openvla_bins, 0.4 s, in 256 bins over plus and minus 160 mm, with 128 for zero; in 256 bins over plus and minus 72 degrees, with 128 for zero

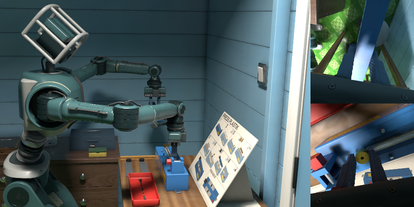R 76 223 1698, -2 98 21, 6 -21 98, 24. L -3 33 2245, -1 98 21, 99 -1 12, 25. Base. Camera 1477, 2 -98 -21

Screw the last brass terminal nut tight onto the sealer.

128 128 128 127 217 147 0 128 128 128 128 128 128 0 128 128 128
